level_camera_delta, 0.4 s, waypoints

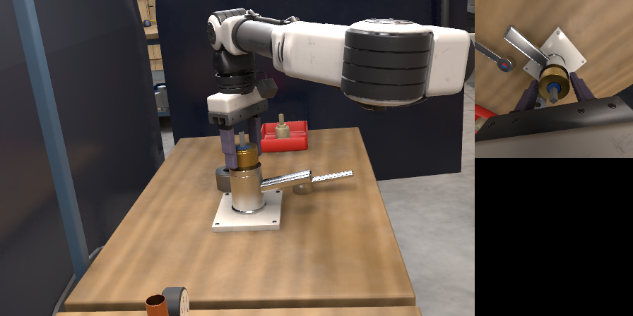R -20 315 925, 0 100 0, -63 0 -78, 61. Base. Camera 431, -3 33 94, 99 10 0

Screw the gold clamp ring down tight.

R500500500500397500500 B500500500
